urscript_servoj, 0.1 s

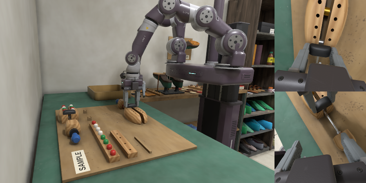R joints 19 -1 85 82 77 41 -157, 363 -141 87, 25 59 -77, 92 -39 -1, 94. L joints -32 52 8 94 -1 26 120, 428 -38 67, 0 0 -100, 100 -4 0, 49. Torso joints 787. Base. Camera 778 733 298, -43 -88 -19, -90 44 3
servoj([0.3233, -0.0238, 1.4767, 1.4306, 1.3378, 0.7157, -2.7325]) # right
rq_move(0) # right
servoj([-0.5553, 0.9013, 0.1421, 1.6393, -0.0108, 0.4552, 2.0973]) # left
rq_move(123) # left
set_torso([0.787])
set_base([0.000, 0.000, 0.0000])

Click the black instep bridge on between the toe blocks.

servoj([0.3226, -0.0176, 1.4737, 1.4260, 1.3353, 0.7162, -2.7283]) # right
servoj([-0.5535, 0.9251, 0.1470, 1.6236, -0.0098, 0.4433, 2.0943]) # left
rq_move(149) # left
set_base([0.000, 0.000, 0.0001])
